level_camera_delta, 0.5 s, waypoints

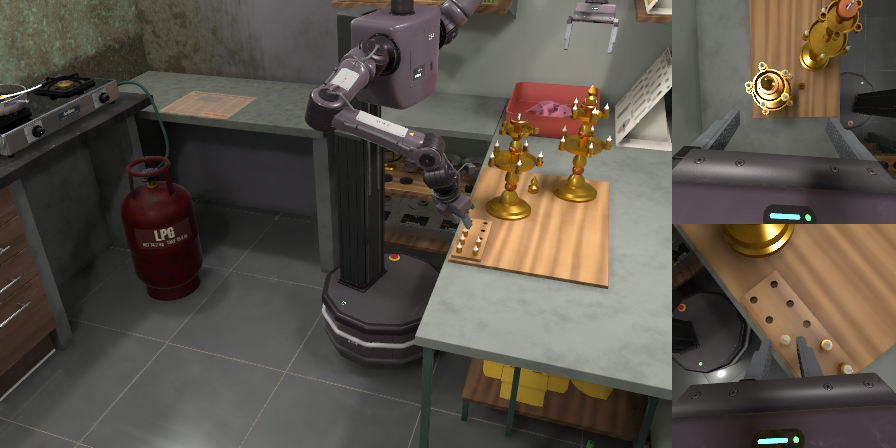R 320 908 1507, 40 87 30, 59 0 -81, 31. L 723 527 1844, -16 93 -32, -90 0 44, 110. Base. Camera 1763, -2 51 86, 100 4 0

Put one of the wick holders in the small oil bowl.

R508534504499500500469 B500500500
